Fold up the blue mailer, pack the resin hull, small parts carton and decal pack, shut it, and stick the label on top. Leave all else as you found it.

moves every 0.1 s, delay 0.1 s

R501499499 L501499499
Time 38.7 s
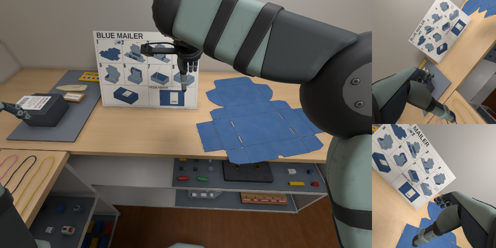C549 R503568355500600500511500599081t513490603i518589604m503590605r489590602e541519276 L398575311499600501489501401081t513510603i518411604m503410605r489410602e447504270 E506549

R501498498 L501497499
R501494498e499495501 L501493499e499494501
R501487498e500488501 L501487498e499487501
R501480499e499482501 L501481498e499482502
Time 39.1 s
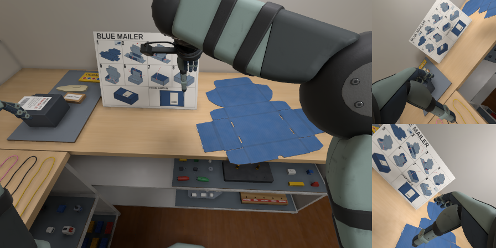C549 R503567354500600500511500599081t513490603i518589604m503590605r489590602e541520276 L398575311500600501489501401081t513510603i518411604m503410605r489410602e447505269 E506549

R501476499e498480500 L501476498e500479500
R501473499e497479499 L501473499e500478499
R501474498e497479500 L501473499e500478499
R501477498e498480501 L501476499e500479501
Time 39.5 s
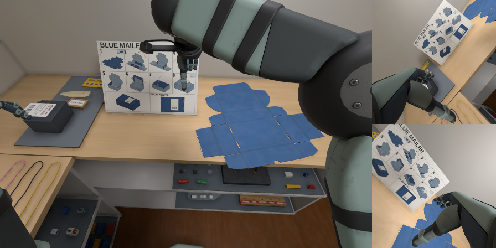C549 R503566355500600500511500599081t513490603i518589604m503590605r489590602e540520276 L398574311500600501489501401081t513510603i518411604m503410605r489410602e447505269 E506549

R501478499e499480501 L501478499e500480502
R502478499e499480501 L501478499e499479502
R501478499e499480501 L501478499e499479501
R501479498e499480501 L501478499e499479501
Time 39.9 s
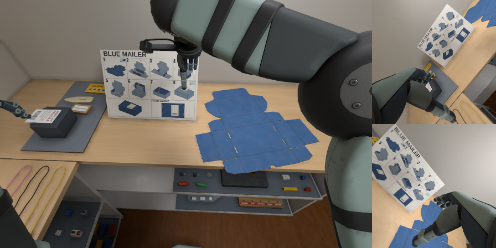C549 R503566355500600500511500599081t513490603i518589604m503590605r489590602e540520276 L398574311500600501489501401081t513510603i518411604m503410605r489410602e448505269 E506549

R501479498e499480501 L501479498e499480501
R502478498e499480501 L501478498e500480501
R502478499e499480501 L501479499e499480502
R501479499e499480501 L501478499e499480502
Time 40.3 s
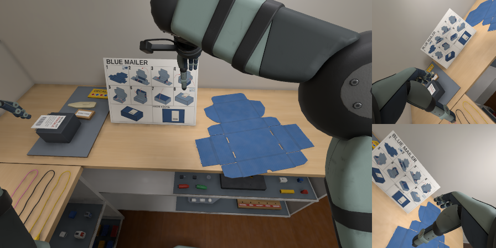C549 R503566354500600500511500599081t513490603i518589604m503590605r489590602e540520276 L398574311500600501489501401081t513510603i518411604m503410605r489410602e448505269 E506549

R501478499e499480501 L501478499e499479501
R501480498e499480501 L501479499e499479501
R501483498e501481502 L501483498e499481503
R501489498e501486503 L501489498e499486504
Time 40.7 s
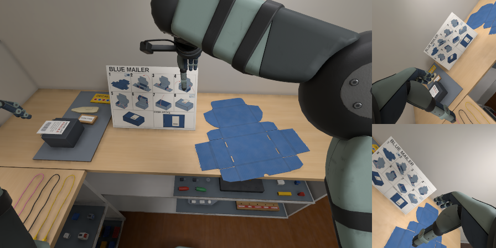C549 R503566354500600500511500599081t513490603i518589604m503590605r489590602e540520276 L398574311500600501489501401081t513510603i518411604m503410605r489410602e448505269 E506549

R501495499 L501495499
R501499499
hold
hold
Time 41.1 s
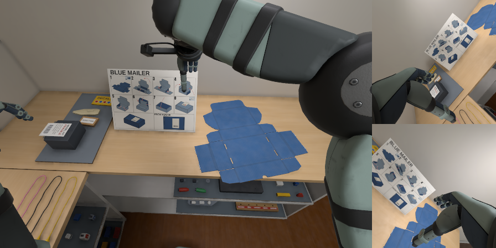C549 R503568355500600500511500599081t513490603i518589604m503590605r489590602e541519276 L398576311500600501489501401081t513510603i518411604m503410605r489410602e447504269 E506549

hold
B500499500
B501493501
B503482502
B505469504
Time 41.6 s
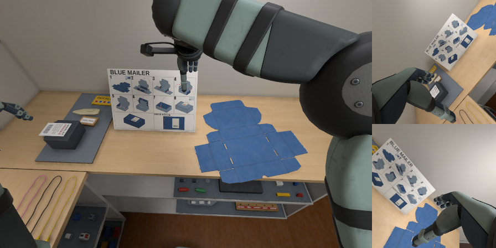C549 R503567355500600500511500599081t513490603i518589604m503590605r489590602e542519276 L399576311500600501489501401081t513510603i518411604m503410605r489410602e448504269 E506549

B506458505
B508448506
B509442506
B510437507
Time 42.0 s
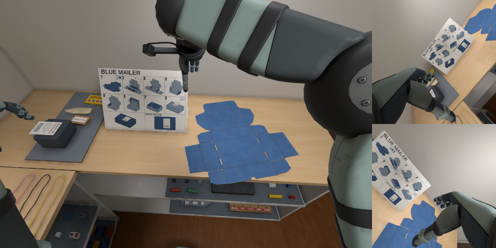C549 R504567355500600500511500599081t513490603i518589604m503590605r489590602e543519276 L400575311500600501489501401081t513510603i518411604m503410605r489410602e450504269 E506549

B510435507
B510435507
B509438507
B508444507
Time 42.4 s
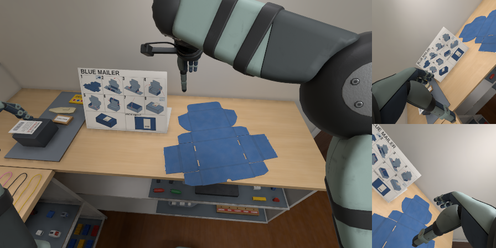C549 R503567355500600500511500599081t513490603i518589604m503590605r489590602e541519276 L398575311500600501489501401081t513510603i518411604m503410605r489410602e447504269 E506549

B507450506
B506461504
B504472503
B503484502
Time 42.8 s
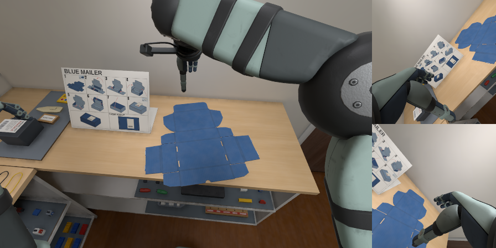C549 R502567355499600500511500599081t513490603i518589604m503590605r489590602e539519276 L398575311499600501489501401081t513510603i518411604m503410605r489410602e445504269 E506549

hold
hold
hold
hold
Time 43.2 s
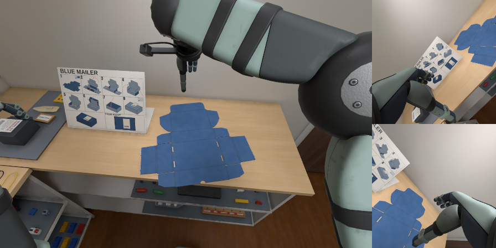C549 R502567354500600500511500599081t513490603i518589604m503590605r489590602e540519276 L398575311499600501489501401081t513510603i518411604m503410605r489410602e446504269 E506549

hold
hold
hold
hold
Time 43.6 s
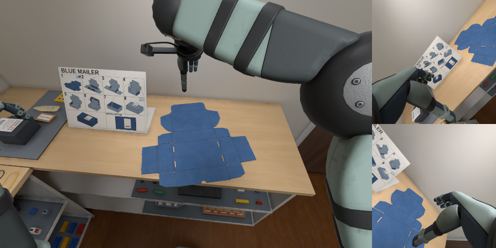C549 R503567355500600500511500599081t513490603i518589604m503590605r489590602e541519276 L398575311499600501489501401081t513510603i518411604m503410605r489410602e447504269 E506549

hold
hold
hold
L503500499
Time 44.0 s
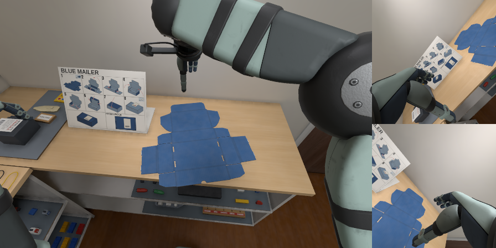C549 R503567355500600500511500599081t513490603i518589604m503590605r489590602e541519276 L398575311500600501489501401081t513510603i518411604m503410605r489410602e447504269 E506549

L503502501499500500500
L502507503
L502512506498501499500e495503505
L503517508497501499500e493503506
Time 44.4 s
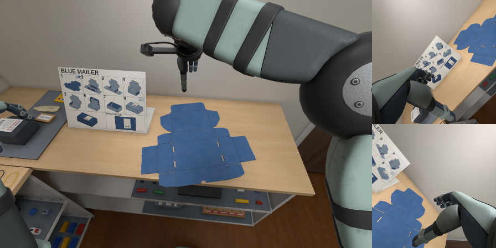C549 R503567355500600500511500599081t513490603i518589604m503590605r489590602e540519276 L399577312500600500489500401081t513510603i518411604m503410605r489410602e447505271 E506549

L505520509496501499500e494505508
L507525511495502499500e493507511
L510529513495502498500e491508513
L512533514494502498500e491509514
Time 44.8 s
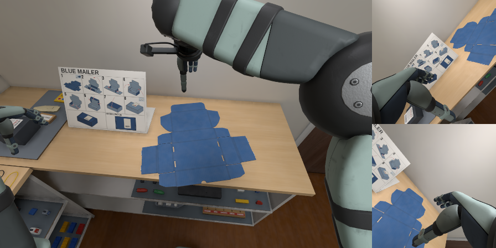C549 R503567355500600500511500599081t513490603i518589604m503590605r489590602e541519276 L400586316502600493487494401081t513510603i518411604m503410605r489410602e445507273 E506549

L514537515494503498500e490511515
L517539514494503498500e490512515
L521542514494503498500e490513516
L525543514494504499500e489515516
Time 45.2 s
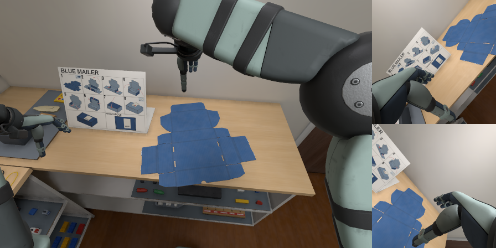C549 R503567354500600500511500599081t513490603i518589604m503590605r489590602e541519276 L406602323505599484483485403081t513510603i518411604m503410605r489410602e440511279 E506549

L529544513494504498500e488516516
L532543512495504498500e488517516
L536542510496504498500e488518516
L540540509497505498500e488519516
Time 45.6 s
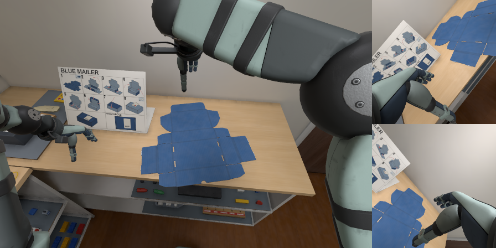C549 R503567354500600500511500599081t513490603i518589604m503590605r489590602e541519276 L418621329506597475477477406081t513510603i518411604m503410605r489410602e436517286 E506549

L543536509497504498500e488520515
L546533508498504497500e488521514
L547528507499504497500e488521513
L548523507500503497500e489521512
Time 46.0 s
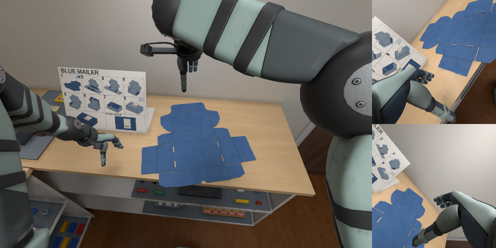C549 R503567354500600500511500599081t513490603i518589604m503590605r489590602e541519276 L435637333508595469470473409081t513510603i518411604m503410605r489410602e431525292 E506549

L547517507501502497500e488521510
L545513508e488521509
L541508509502501499500e488521508
L536504510503500500500e489521508
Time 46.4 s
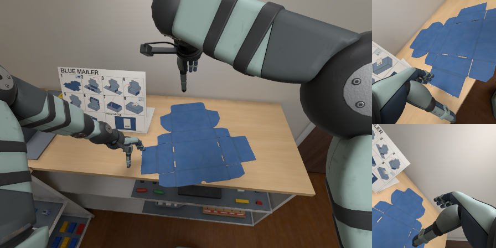C549 R503567354500600500511500599081t513490603i518589604m503590605r489590602e541519276 L455646336511595469465474410081t513510603i518411604m503410605r489410602e426534296 E506549

L530501511504498501500e489521507
L522498512504497502500e490521506
L515496512503496503500e490520504
L509494512503495504500e489520503
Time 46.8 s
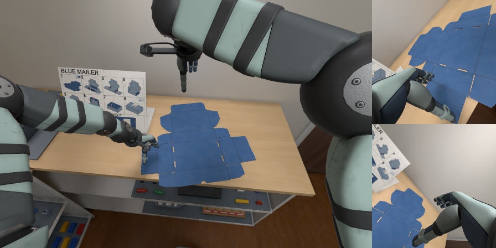C549 R503568354500600500511500599081t513490603i518589604m503590605r489590602e541519276 L467647341510596474467478408081t513510603i518411604m503410605r489410602e421542298 E506549

L503492511502494505500e491519503
L499491511502494505500e492517502
L496490509502494505500e492516501
L493489508501494505500e493515501
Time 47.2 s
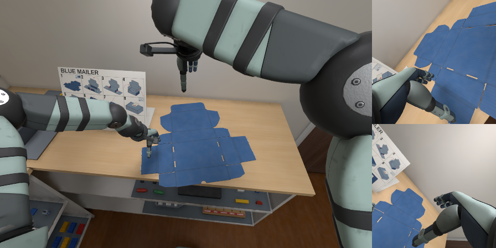C549 R503567354500600500511500599081t513490603i518589604m503590605r489590602e541519276 L469644347506597478476480405081t513510603i518411604m503410605r489410602e416549299 E506549

L491489506501494504500e493513500
L490490505501494504500e495511500
L489490504500495504500e496510500
L490491503500495503500e496509500
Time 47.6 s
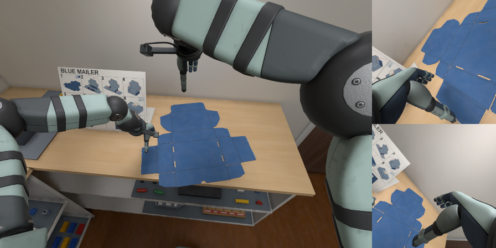C549 R503567354500600500511500599081t513490603i518589604m503590605r489590602e541519276 L465640350502598480487480403081t513510603i518411604m503410605r489410602e413555299 E506549

L491492501500496503500e497507500
L492493501500497503500e498506500
L494495500500498502500e500505501
L496497499500498501500e499503500
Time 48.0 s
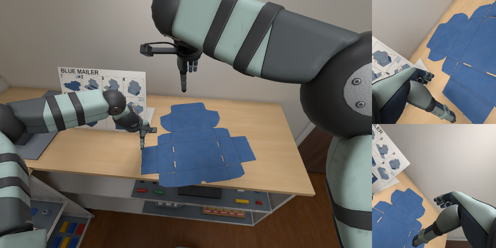C549 R503567354500600500511500599081t513490603i518589604m503590605r489590602e541519276 L461637352500598479493479402081t513510603i518411604m503410605r489410602e411558298 E506549

Le501501501
L501498499
hold
L501499499
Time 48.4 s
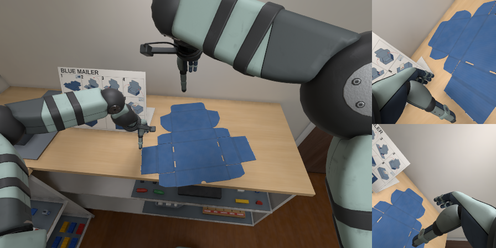C549 R503567354500600500511500599081t513490603i518589604m503590605r489590602e541519276 L459636352499598479495479402081t513510603i518411604m503410605r489410602e410558298 E506549

hold
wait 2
L502498498
L502498497
hold
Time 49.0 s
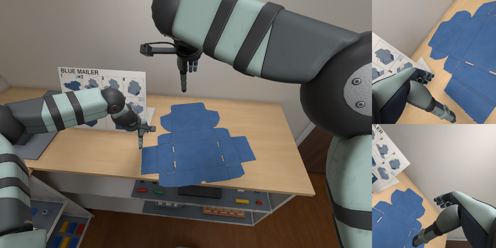C549 R503567354500600500511500599081t513490603i518589604m503590605r489590602e541519276 L460636352499598479495479402081t513510603i518411604m503410605r489410602e410558298 E506549

hold
hold
R514515501499498500500 L500513502
R527531504498495500500 L500528505
R535539507497494500500 L501536506
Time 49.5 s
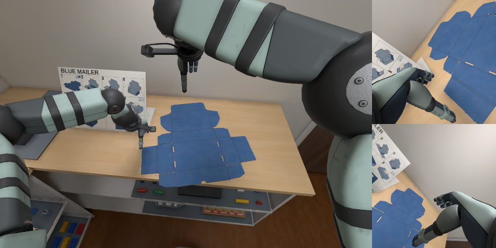C549 R505570355500600500510500599081t513490603i518589604m503590605r489590602e544519277 L460638352499598479495479402081t513510603i518411604m503410605r489410602e411559299 E506549

R535539507497495500500 L501532506
R533539506497495500500 L499520503
R532538504497494500500
R531537504498494500500
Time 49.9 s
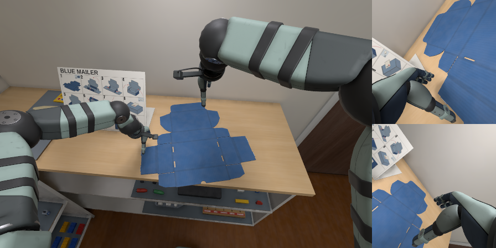C549 R518587357500600495502505600081t513490603i518589604m503590605r489590602e558524282 L459651354499598479495479402081t513510603i518411604m503410605r489410602e413565300 E506549

R532537505498495500500 L501498498
R534538506497495500500
R533539506497494500500
R533539506497494500500
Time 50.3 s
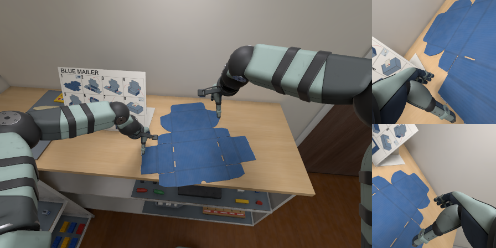C549 R532603360501600491494509599081t513490603i518589604m503590605r489590602e570531286 L459651354499598479495479402081t513510603i518411604m503410605r489410602e413565300 E506549

R532538506498495500500e519526509
R532537506498495500500e517528508 Le500504502
R532537506498494500500
R532538506497494500500
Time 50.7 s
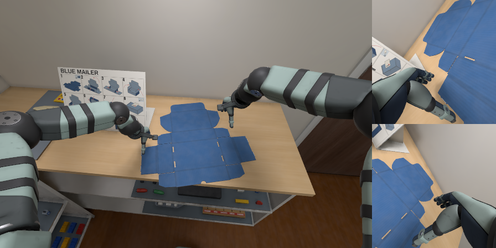C549 R545620363503599487486513598081t513490603i518589604m503590605r489590602e578541288 L459651354499598479495479402081t513510603i518411604m503410605r489410602e412566300 E506549

R532539506497495500500
R531538506498495500500
R532538505498494500500
R532538505498494500500
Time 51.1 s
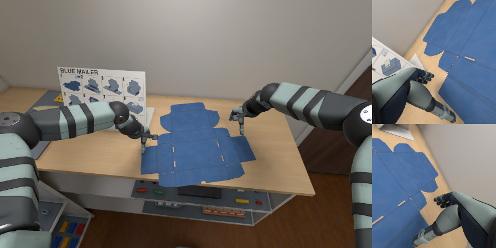C549 R559636366504598483478517596081t513490603i518589604m503590605r489590602e582552291 L459650354499598479495479402081t513510603i518411604m503410605r489410602e412566300 E506549

R529535505498495500500
R518523503498497499500
R506507500
hold
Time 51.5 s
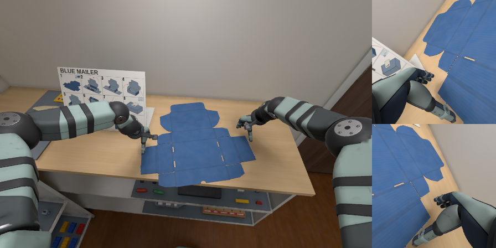C549 R570650368506598480471521593081t513490603i518589604m503590605r489590602e582563293 L459650354499598479495479402081t513510603i518411604m503410605r489410602e412566300 E506549

R500498498501500500500
hold
hold
hold
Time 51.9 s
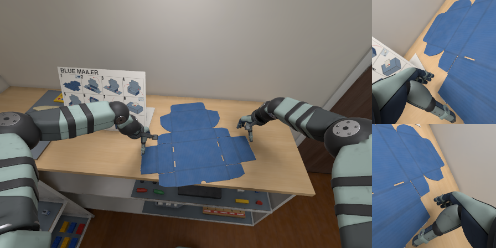C549 R570650368506598480471521593081t513490603i518589604m503590605r489590602e583563293 L459650354499598479495479402081t513510603i518411604m503410605r489410602e412566300 E506549

hold
hold
R500498497
R500498497
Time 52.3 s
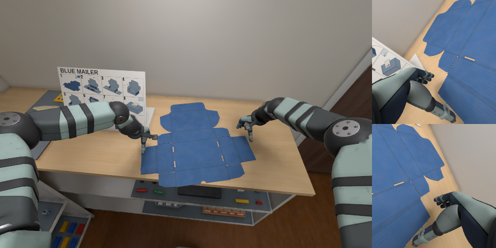C549 R570651368506598480471521593081t513490603i518589604m503590605r489590602e582563293 L459650354499598479495479402081t513510603i518411604m503410605r489410602e412566300 E506549

hold
hold
R500513499 L501513499
R500525499 L501525498
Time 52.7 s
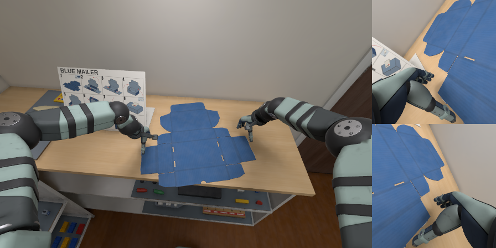C549 R570651368506598480471521593081t513490603i518589604m503590605r489590602e583563293 L459651354499598479495479402081t513510603i518411604m503410605r489410602e412566300 E506549

R500527499 L500527498
R500520499 L500520499
R500515498 L500515499
R501512497 L500512498
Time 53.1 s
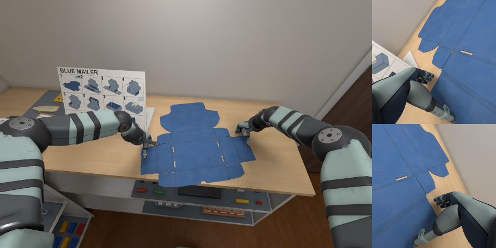C549 R570661368506598480471521593081t513490603i518589604m503590605r489590602e581570294 L459661354499598479495479402081t513510603i518411604m503410605r489410602e414571301 E506549

R500506498 L500507498
hold
hold
Lm501498501
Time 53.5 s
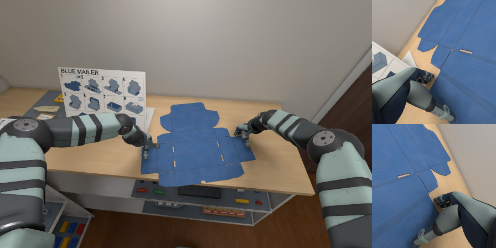C549 R570664368506598481471520593081t513490603i518589604m503589605r489590602e580573295 L459663355499598481495481402081t513510603i518411604m503412605r489410602e414572302 E506549

R500501497
R501501488499502500500 L499504493497502500500m501497501
R501501478499504500500 L499504489497504500500
R500501472499504500500e523487491 L500504487498505500500m501498501
R500500470499504500500e523490489 L500504486498505500500
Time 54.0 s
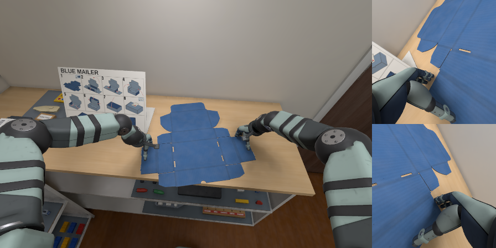C549 R570664364506598480474520594081t513490603i518590604m503592605r489590602e584570293 L459663354499598481493481402081t513510603i518411604m503408605r489410602e413572301 E506549

R500500470499505500500m501498501 L500503486497505500500m502504502e495504497
R501500470499505500500m501497501 L500503486497505500500m502507502
R500500471499504500500 L499503486497505500500m502509502
R500500471499504500500 L498502486497505500500m502510502
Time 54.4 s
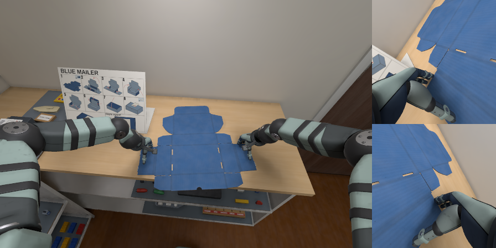C549 R570664352504598480480520596081t513490603i518590604m504591605r489590602e593566288 L459663350498598482487482403081t513510603i518410604m503403604r489410602e410572299 E506549

R500500471500505500500i500499500 L499502486497505500500m501510502
R500500471500505500500 L499502487498505501500i500501500m501509502
R500500471499505500500m499497500 L499502487498505501500m500509502
R500500472499504500500 L499501487498505500500
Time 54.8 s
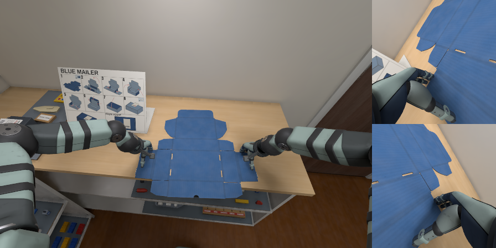C549 R570664341503598480486520597081t513490603i518589604m504590605r489590602e600562284 L459663345496598481480481404081t513510603i518412605m504409605r489410602e408572298 E506549

R500500472499504500500 L498501487498505500500i500499500m500507501
R500500473499504500500i500501500 L498501488498504500500i500498500
R500500483500503500500m500500501 L499501492499503500500m500503500
R500498493 L499499496
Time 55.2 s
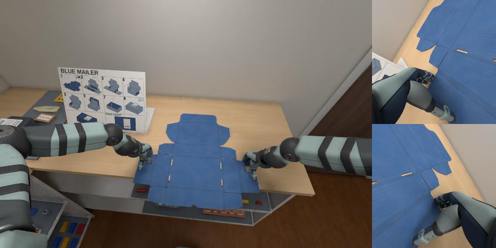C549 R570664329501598480492521598081t513490603i518589604m503588605r489590602e604561279 L459663341495598481474480406081t513510603i518411604m504414606r489410602e405571296 E506549

R501490501 L499491500m499500500
R501481505m500499500 L500481504m499499500
R500474505m500500499 L501473504i500499500m499496500
R500470502m500501499e502486494 L501470502m500496500
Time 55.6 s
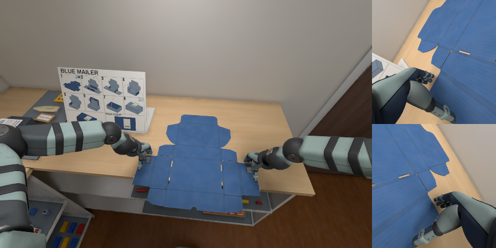C549 R570660328501598480493520598081t513489603i518589604m503589606r489590602e605558278 L458659341494598480473479406081t513511603i518412604m503415606r489410602e404569295 E506549

R500467500 L501467501m500497499
R501467500 L500467500
R500479499 L500479499
R500492499 L500492499m500499500
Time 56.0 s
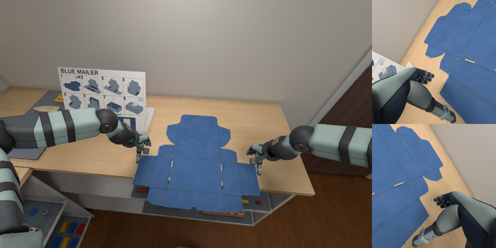C549 R570647330501598480493520598081t513489603i518589604m503589605r489590602e607551274 L458646342494598480473480406081t513511603i518411604m503411605r489410602e403562294 E506549

hold
hold
hold
Lt511501500i501493497m500506500r500504500
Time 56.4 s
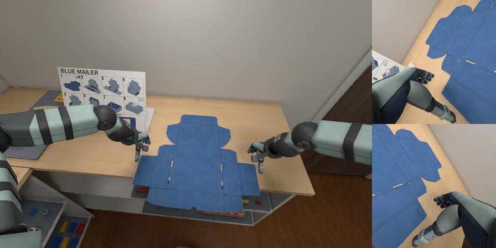C549 R570645330501598480493520598081t513489603i518589604m503589605r489590602e607549273 L458644342494598480473479406081t513511603i518411604m503410605r489410602e403561294 E506549

Lt515501499m500514501r500511502
Lt515501499i502494497m500514501r499514502
Lt514501498i502494497m499510502r497515502
Lt512501498i502493496m500514499r497514500
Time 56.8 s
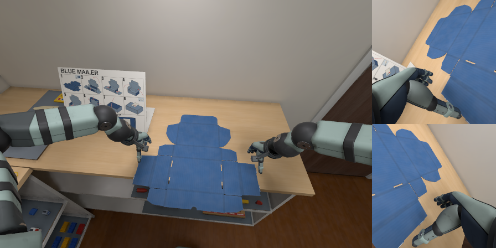C549 R570645330501598480493520598081t513489603i518589604m503589605r489590602e607549274 L458644342494598480473479406081t526512603i519404601m503422606r489419604e403561294 E506549

Lt514500497i501492495m500514498r499514499
Lt514499496i500493495m501514497r501514498
Lt514499495i500492494m501513496r502513498
Lt514499495i501491493m501513496r502513497
